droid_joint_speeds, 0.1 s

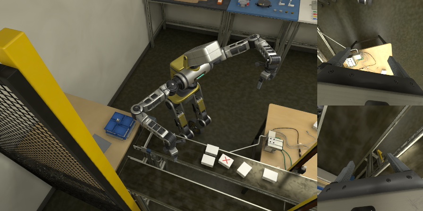R joints 72 93 -72 101 -89 90 -70, 344 -497 72, 0 0 -100, 98 -20 0, 96. L joints 127 50 -106 89 -67 103 -142, 448 281 257, 0 0 -100, 0 100 0, 110. Torso joints 405. Base. Camera 841 -881 1456, -50 34 -80, 64 76 -8

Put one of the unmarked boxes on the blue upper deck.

[0.00, 0.00, 0.00, 0.00, 0.00, 0.00, 0.00, 0.12, 0.00, 0.00, 0.00, 0.00, 0.00, 0.00, 0.00, 0.00, 0.000, 0.298, 0.004, 0.59]
